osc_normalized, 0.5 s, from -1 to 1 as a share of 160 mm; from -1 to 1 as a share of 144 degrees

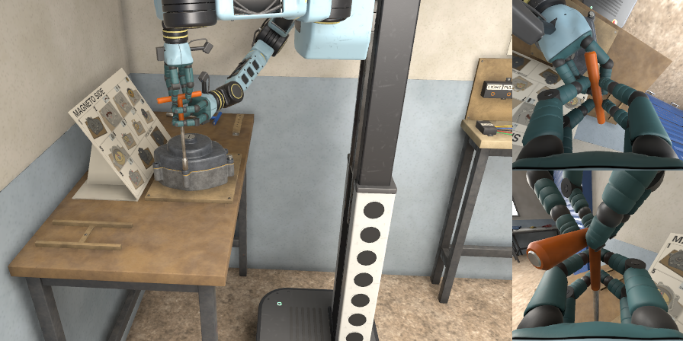R 425 84 1092, 52 86 1, 86 -52 1, 0, tips 18 -7 130, 19 3 130, -19 4 130, -19 -6 131. L 414 75 1148, 0 1 -100, -44 90 0, 8, tips 19 8 130, 19 -16 131, -19 -11 131, -19 13 130. Base. Camera 155 1162 1520, 5 -88 -47, -100 -6 0

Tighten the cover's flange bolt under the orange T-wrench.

[0.000, 0.000, 0.000, 0.000, 0.000, 0.000, 1.00, 0.000, 0.000, 0.000, 0.000, 0.000, 0.000, 0.000, 0.000, 0.000, 0.000, 0.000, 0.000, 0.002, 0.000, 0.006, 0.000, 0.000, 0.000, 0.53, 0.000, 0.138, 0.034, 0.000, -0.165, 0.046, 0.000, -0.171, 0.059, 0.000, 0.169, 0.052, 0.000, 0.000, 0.000]
